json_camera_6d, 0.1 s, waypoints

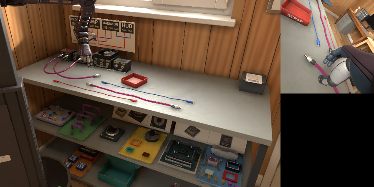R -299 -170 1390, -4 86 50, 38 48 -79, 30, tips 12 18 104, 20 60 105, 5 61 105, -8 34 55, -18 33 50. Base. Camera 592, 2 -88 -48
{"arm": {"position": [-0.299, -0.170, 1.390], "rotation": [0.925, -0.156, 0.347, 0.378, 0.479, -0.792], "gripper": 0.030, "thumb": [0.012, 0.018, 0.104], "index": [0.020, 0.060, 0.105], "middle": [0.005, 0.061, 0.105], "ring": [-0.008, 0.034, 0.055], "little": [-0.018, 0.033, 0.050]}, "base": [0.000, 0.000, 0.000]}

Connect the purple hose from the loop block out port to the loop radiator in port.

{"arm": {"position": [-0.276, -0.152, 1.372], "rotation": [0.945, -0.145, 0.292, 0.325, 0.457, -0.828], "gripper": 0.030, "thumb": [0.013, 0.017, 0.104], "index": [0.020, 0.060, 0.105], "middle": [0.005, 0.061, 0.105], "ring": [-0.008, 0.034, 0.054], "little": [-0.018, 0.033, 0.050]}, "base": [0.000, 0.001, 0.000]}
